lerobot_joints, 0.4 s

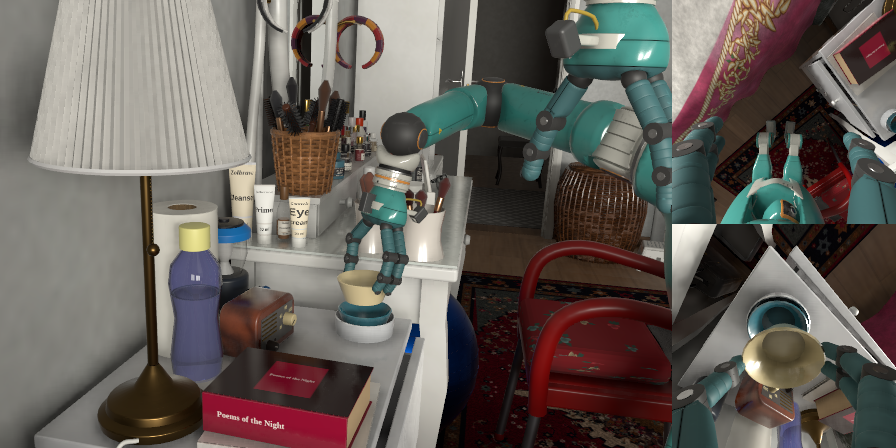R joints -37 90 64 122 -92 68 116, 398 -467 761, 26 0 -97, 0 100 0, 79, tips 0 -50 146, 12 46 147, -12 48 147. L joints 152 43 -81 83 -60 100 -14, 474 -13 1002, 0 0 -100, 0 -100 0, 126, tips 0 75 145, 12 -74 147, -12 -74 147. Torso joints 288. Camera 972 343 1094, -52 -82 -24, -85 53 3
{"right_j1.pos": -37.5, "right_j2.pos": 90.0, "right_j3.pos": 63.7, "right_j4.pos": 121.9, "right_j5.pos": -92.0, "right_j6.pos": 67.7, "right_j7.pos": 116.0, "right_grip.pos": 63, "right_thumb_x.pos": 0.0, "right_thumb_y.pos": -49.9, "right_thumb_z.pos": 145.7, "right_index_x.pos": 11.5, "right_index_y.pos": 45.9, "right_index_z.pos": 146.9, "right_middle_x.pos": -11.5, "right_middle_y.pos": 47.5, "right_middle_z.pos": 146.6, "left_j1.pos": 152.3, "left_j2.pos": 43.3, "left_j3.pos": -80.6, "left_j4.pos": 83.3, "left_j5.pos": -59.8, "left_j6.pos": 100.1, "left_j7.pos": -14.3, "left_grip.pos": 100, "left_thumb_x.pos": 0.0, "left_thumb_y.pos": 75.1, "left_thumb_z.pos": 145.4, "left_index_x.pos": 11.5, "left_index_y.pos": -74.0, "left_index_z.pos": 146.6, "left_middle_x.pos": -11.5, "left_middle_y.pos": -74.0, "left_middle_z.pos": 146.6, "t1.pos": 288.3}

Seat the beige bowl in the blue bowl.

{"right_j1.pos": -38.0, "right_j2.pos": 89.0, "right_j3.pos": 61.6, "right_j4.pos": 122.2, "right_j5.pos": -93.3, "right_j6.pos": 65.8, "right_j7.pos": 115.4, "right_grip.pos": 51, "right_thumb_x.pos": 0.0, "right_thumb_y.pos": -40.3, "right_thumb_z.pos": 145.6, "right_index_x.pos": 11.5, "right_index_y.pos": 38.6, "right_index_z.pos": 146.8, "right_middle_x.pos": -11.5, "right_middle_y.pos": 39.1, "right_middle_z.pos": 146.5, "left_j1.pos": 152.3, "left_j2.pos": 43.3, "left_j3.pos": -80.6, "left_j4.pos": 83.3, "left_j5.pos": -59.8, "left_j6.pos": 100.1, "left_j7.pos": -14.3, "left_grip.pos": 100, "left_thumb_x.pos": 0.0, "left_thumb_y.pos": 75.1, "left_thumb_z.pos": 145.4, "left_index_x.pos": 11.5, "left_index_y.pos": -74.0, "left_index_z.pos": 146.6, "left_middle_x.pos": -11.5, "left_middle_y.pos": -74.0, "left_middle_z.pos": 146.6, "t1.pos": 288.3}
